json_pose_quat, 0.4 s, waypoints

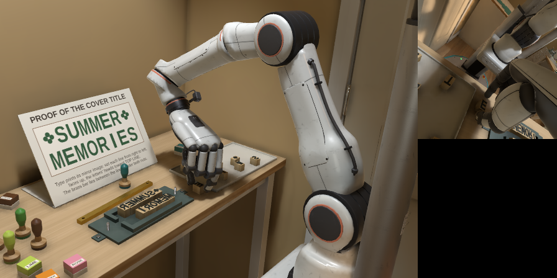R 473 -48 32, -4 12 -99, -100 1 4, 20, tips 22 38 177, 21 96 178, 9 62 105, -14 57 94, -30 55 84. Base. Camera -209 731 571, 60 -71 -37, -75 -66 5
{"arm": {"position": [0.473, -0.048, 0.032], "rotation": [0.029, -0.701, 0.711, 0.056], "gripper": 0.020, "thumb": [0.022, 0.038, 0.177], "index": [0.021, 0.096, 0.178], "middle": [0.009, 0.062, 0.105], "ring": [-0.014, 0.057, 0.094], "little": [-0.030, 0.055, 0.084]}, "base": [0.000, 0.000, 0.000]}

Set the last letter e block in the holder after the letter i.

{"arm": {"rotation": [-0.011, -0.702, 0.712, 0.014], "ring": [-0.014, 0.058, 0.093], "little": [-0.030, 0.056, 0.084]}}
